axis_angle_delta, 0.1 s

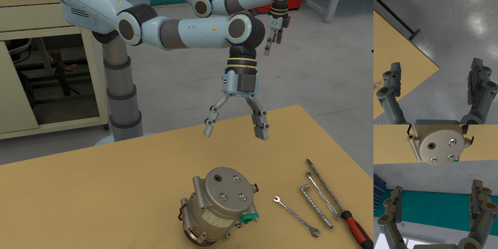R 714 -448 357, 20 -52 -83, 80 58 -17, 104. L 615 241 241, 0 0 -100, 0 100 0, 104. Camera 851 -938 824, -35 67 -65, 88 47 1

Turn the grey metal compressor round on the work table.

right position: 0.1 0.0 -2.1; rotation: -0.17 -0.73 0.66 0.1
left position: 0.0 -0.1 -2.4; rotation: -0.46 0.89 0.02 0.3
